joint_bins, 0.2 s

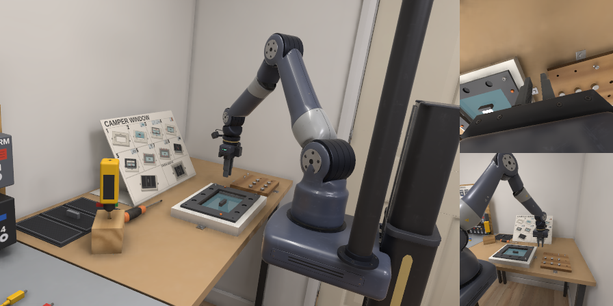R joints 34 46 86 0 48 -35, 451 -264 71, 0 0 -100, 2 -100 0, 20. Torso joints 532. Base. Camera -28 899 481, 37 -90 -25, -91 -40 11

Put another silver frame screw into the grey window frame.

145 136 111 128 137 111 46 128 128 128 128
